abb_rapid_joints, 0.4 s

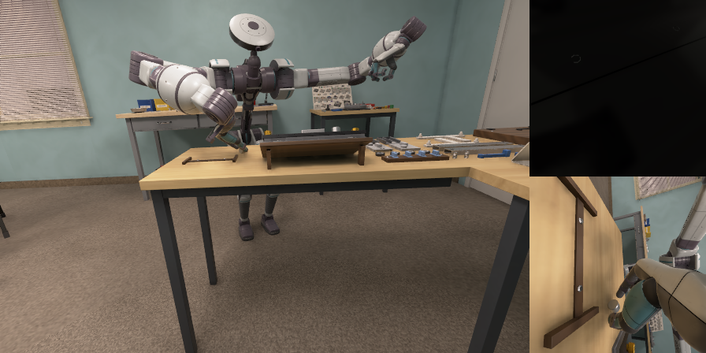R joints 134 45 -116 85 -35 105 -1, 645 -218 789, -31 64 -70, -92 -38 7, 22, tips 21 29 153, 22 87 155, 9 54 93. L joints 128 86 -71 93 131 -114 -86, 521 569 1018, -1 0 -100, 33 94 0, 4, tips 25 -41 134, 26 -75 135, 9 -54 93. Torso joints 265. Base. Camera 1579 -406 969, -91 28 -31, 31 95 -5
T_ROB_R: MoveAbsJ [133.9,44.7,-115.9,84.6,-35.0,105.0,-1.5], vmax, fine, tool0;
T_ROB_R: g_MoveTo 21.7;
T_ROB_R: Set_thumb [21.1,28.6,153.0];
T_ROB_R: Set_index [22.3,87.2,154.6];
T_ROB_R: Set_middle [8.8,54.2,92.7];
T_ROB_L: MoveAbsJ [128.5,86.4,-71.2,93.2,131.1,-113.7,-86.4], vmax, fine, tool0;
T_ROB_L: g_MoveTo 3.6;
T_ROB_L: Set_thumb [24.7,-40.7,133.7];
T_ROB_L: Set_index [26.5,-75.5,135.4];
T_ROB_L: Set_middle [8.7,-53.9,92.6];
Set_torso [265.3];
Set_base [0.0,0.0,0.0];

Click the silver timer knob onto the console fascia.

T_ROB_R: MoveAbsJ [133.6,44.8,-115.8,84.7,-35.0,104.4,-1.2], vmax, fine, tool0;
T_ROB_R: g_MoveTo 21.3;
T_ROB_R: Set_thumb [21.3,28.9,153.2];
T_ROB_R: Set_index [22.1,86.9,154.6];
T_ROB_R: Set_middle [8.7,54.2,92.2];
T_ROB_L: Set_thumb [24.6,-40.5,133.7];
T_ROB_L: Set_index [26.1,-75.5,135.4];
T_ROB_L: Set_middle [8.6,-54.5,92.4];
